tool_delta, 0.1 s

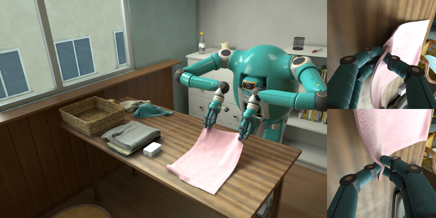R 212 697 1324, -41 79 -45, -53 -61 -58, 0, tips 0 -6 146, 12 5 147, -12 5 149. L 366 700 1193, -41 80 -44, -54 -60 -59, 0, tips 0 9 147, 12 -6 147, -12 -3 148. Base. Camera 1557, -2 40 92, 100 6 0

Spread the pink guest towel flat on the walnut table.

R499463499508500500501t500519490i500486493m500483491 L499464498508500500500t500481491i500515493m500516492 B500500500
